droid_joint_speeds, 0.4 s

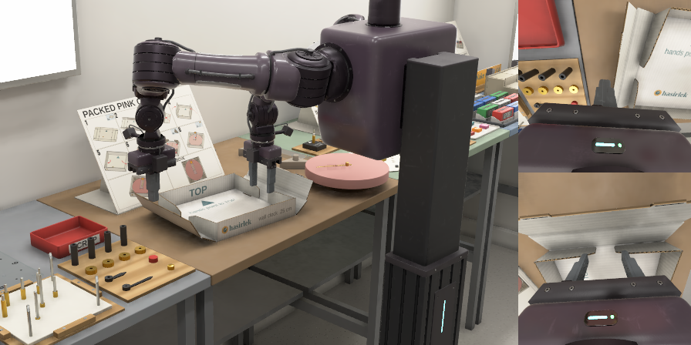R joints 92 11 -117 86 -64 3 77, 464 -23 52, 0 0 -100, -100 3 0, 62. L joints 104 59 -122 98 -69 5 -53, 471 337 109, 0 0 -100, -2 -100 0, 0. Torso joints 819. Base. Camera -1012 1343 802, 69 -64 -33, -67 -74 1

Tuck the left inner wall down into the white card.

[0.01, 0.00, 0.00, 0.01, -0.01, 0.00, 0.00, 0.31, -0.16, -0.10, -0.11, -0.09, 0.23, -0.08, 0.00, 1.00, 0.002, 0.000, 0.000, 0.000]
